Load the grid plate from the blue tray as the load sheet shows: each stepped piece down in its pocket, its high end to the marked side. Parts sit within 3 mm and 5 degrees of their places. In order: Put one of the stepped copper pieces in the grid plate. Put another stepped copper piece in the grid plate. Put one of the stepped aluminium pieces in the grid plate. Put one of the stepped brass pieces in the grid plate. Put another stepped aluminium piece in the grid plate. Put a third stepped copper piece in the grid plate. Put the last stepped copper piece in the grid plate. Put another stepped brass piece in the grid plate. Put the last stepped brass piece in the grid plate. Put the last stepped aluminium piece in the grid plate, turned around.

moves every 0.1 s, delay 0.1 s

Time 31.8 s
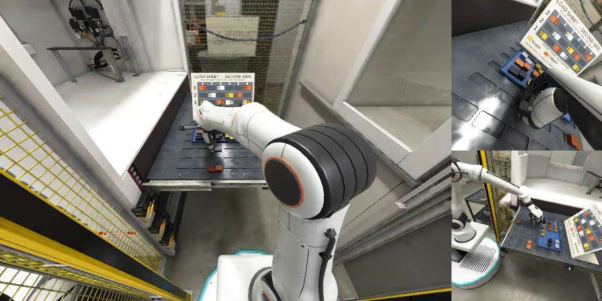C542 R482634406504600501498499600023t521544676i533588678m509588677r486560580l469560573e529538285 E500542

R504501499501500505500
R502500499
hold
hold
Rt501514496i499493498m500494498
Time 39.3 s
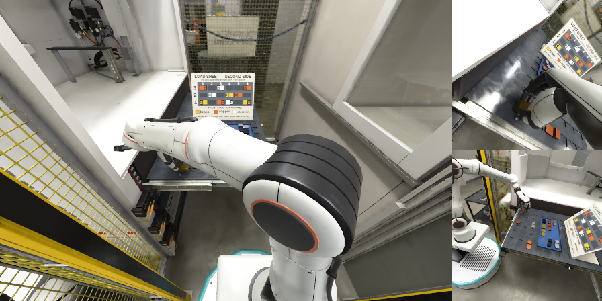C542 R445629370513599497499503600024t522543676i533588678m509589678r486561579l469560572e522537276 E500542

hold
hold
R501501500
R500504500500499500500
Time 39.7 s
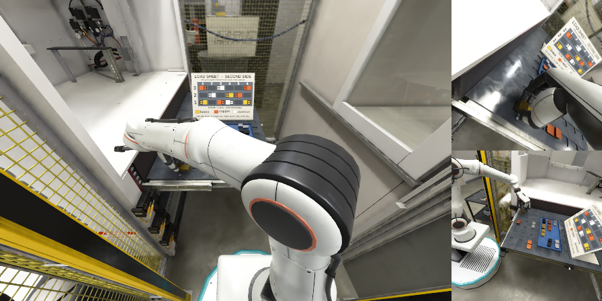C542 R445630370513599496499504600024t522543676i533588678m509589678r486561579l469560572e522538276 E500542

R500505500
R501504500
R500502501
R498500501501500500500
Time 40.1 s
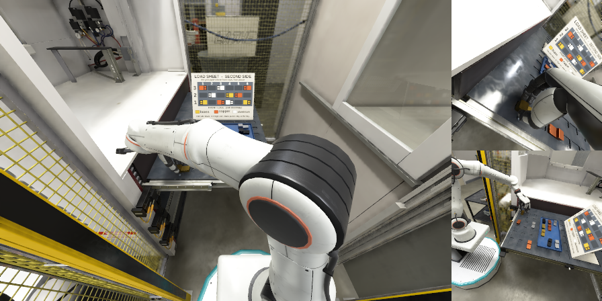C542 R445633370513599496498504600024t522543676i533588678m509589678r486561579l469560572e521538277 E500542

R499500499504500501500
R501500497506499504500
R503501497505499506500
R505502497503500507500
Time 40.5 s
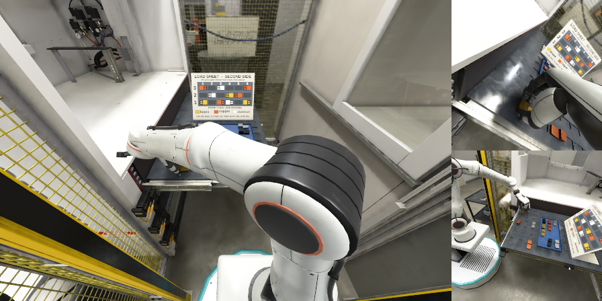C542 R445633370509600502498498600024t522543676i533588678m509589678r486561579l469560572e522537275 E500542

R504501498501500505500
hold
R501500499
hold
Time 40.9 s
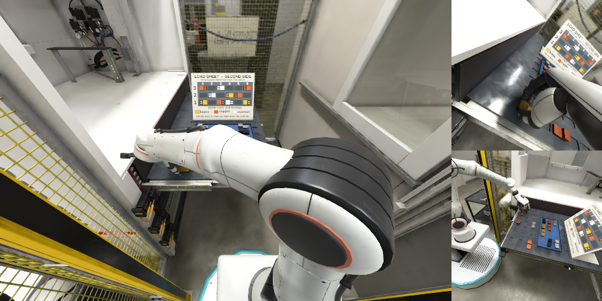C542 R445634370504600503498497600023t522544676i533589678m509589678r486561579l469560572e526536273 E500542

R501501499t501515496i499493498m499493497
R501500499t500505499i500497499m500497499
Rt500499500i500501500m500501500
Rt500498500i500501500
Rt500497500i500501500m500501500
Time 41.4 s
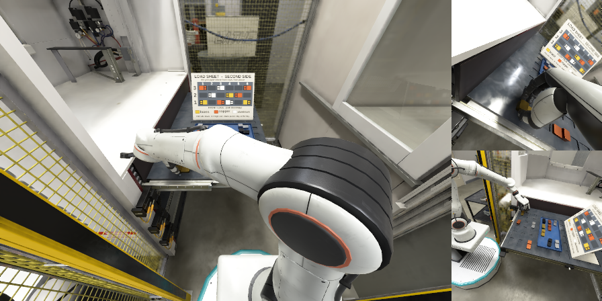C542 R445634370504600503498497600025t522544676i534590678m509590679r486561579l469560572e526536273 E500542

Rt500496500i500501499m500502499
R501499499t500494500i500503499m500503499
R501496499t500494501
R501491500t500494501i500502500
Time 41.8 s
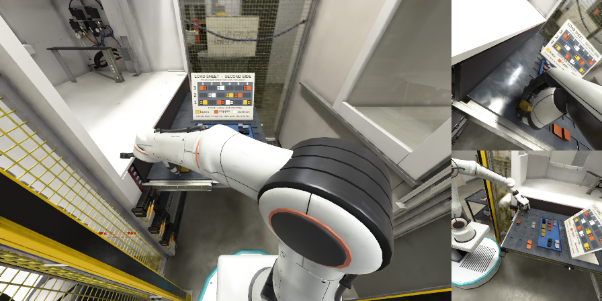C542 R445634370504600503498497600029t522542676i534592678m509593678r486561579l469560572e526536273 E500542

R501483501t500498500m500501500r500499502l500499502
R502476505500501501500t500501500r500495505l501496504
R504475519r500497509l500498506
R507478534500501500500r500499505l502497506
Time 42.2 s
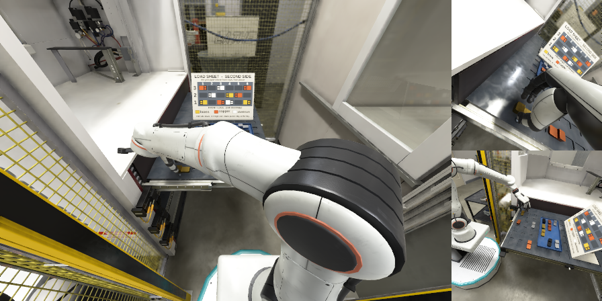C542 R445627370503600503498497600036t522537676i534594678m509595678r486559582l469558574e527536272 E500542

R509487545501501500500r500500504l501499508
R510494550501502501500r500500503
R510498552501502501500
R510499553502502501500r500500503l501500502
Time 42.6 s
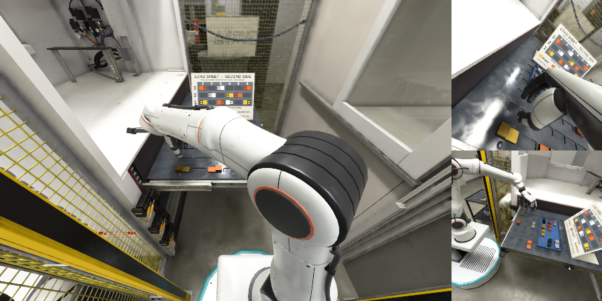C542 R448621388503600503500497600035t522538676i534594678m509595678r486557589l470555583e523538280 E500542

R510499552r500500503
R510499552502502501500r500500503
R510499552503502501500
R510499552503502501500
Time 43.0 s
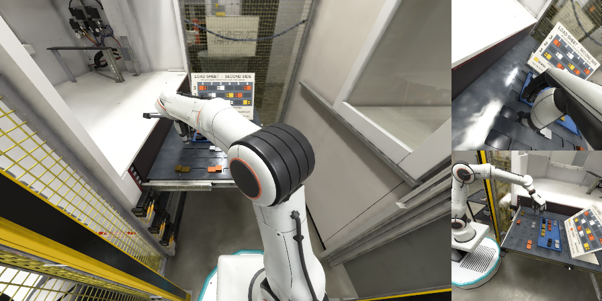C542 R452621411502600503503497600035t522538676i534594678m509595678r486557592l470555585e517544293 E500542

R510498553r500500501
R510499552502502501500
R510499552
R509500552503501501500
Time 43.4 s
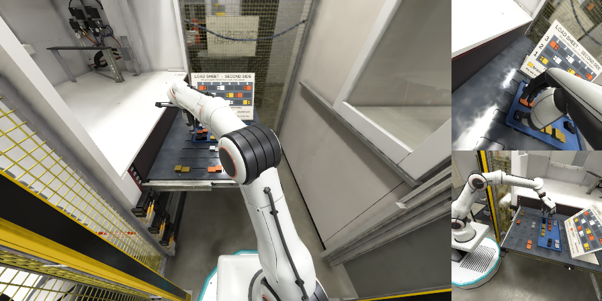C542 R456621434502600504505496600035t522538676i534594678m509595678r486557594l470555585e512554309 E500542

R508503547503501501500
R507506538
R505508525502501501500
R502509513
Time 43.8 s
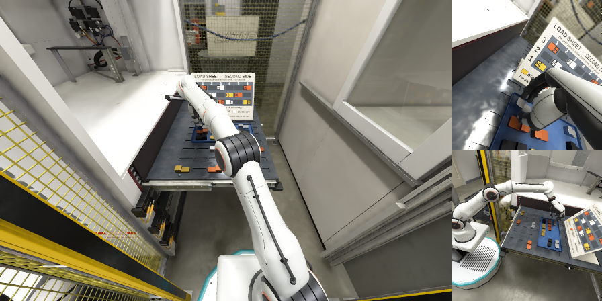C542 R460623454501600505507495600035t522538676i534594678m509595678r486557594l470555585e508570325 E500542

R501505504
hold
hold
hold
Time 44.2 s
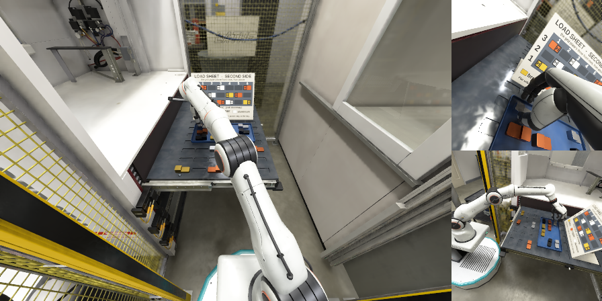C542 R460626458501600506507494600035t522538676i534594678m509595678r486557594l470555585e508574327 E500542

R500504499
R500509499
R500511499
R501509499
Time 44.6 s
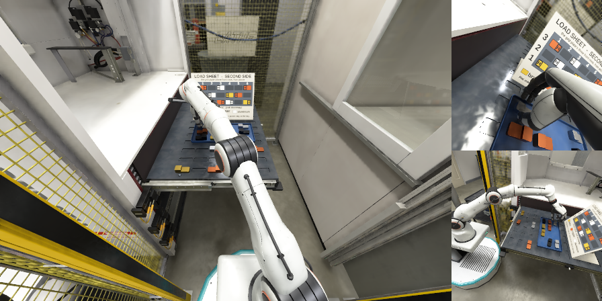C542 R460628458501600506507494600035t522538676i534594678m509595678r486557594l470555585e508573327 E500542

R501506499
R501503499
R501501499
hold
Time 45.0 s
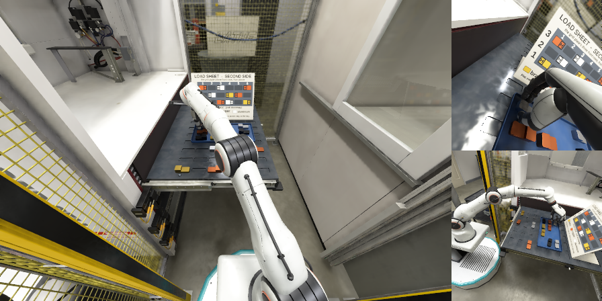C542 R460631458501600507507493600035t522538676i534594678m509595678r486557594l470555585e508573327 E500542

hold
hold
Rt499504500i500497500m500495500
R501500499
Rt500504500i500496500m500495500
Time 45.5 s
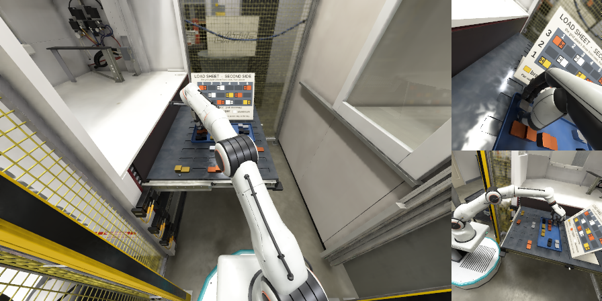C542 R460632458501600507507493600031t521540677i534593678m509593678r486557594l470555585e508573327 E500542

Rt500504500i500496500m500501500
Rt500499500
Rt500501499i500501500m500498499
Rt501511497i499496499m500493498r500500498l500501498
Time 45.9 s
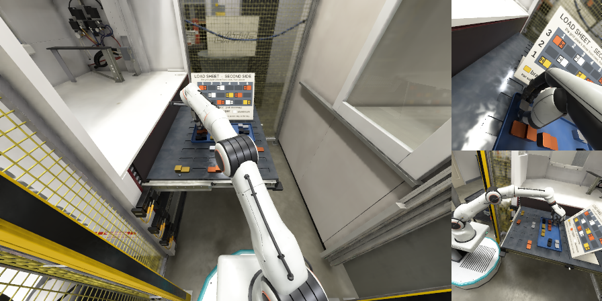C542 R460632458501600507507493600028t521541677i534590678m509592678r486557594l470555585e508573327 E500542

Rt502523493i498491497m499488496r500500496l501500496
Rt503529491i498486496m499486495r500500496l501500496
R501497499r500500496l501501496
R501493499m499486495r500500496l501501496
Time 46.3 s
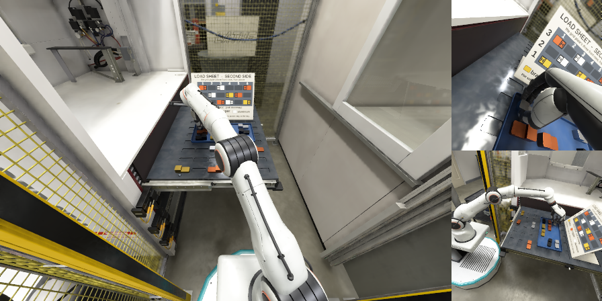C542 R460632458501600507507493600023t522544676i533589678m509589677r486557590l470555581e508573327 E500542

R501488499r500500496
R501481497r500501496l500501497
R501477493500499499500r500501496l500501497
R502476480499499499500
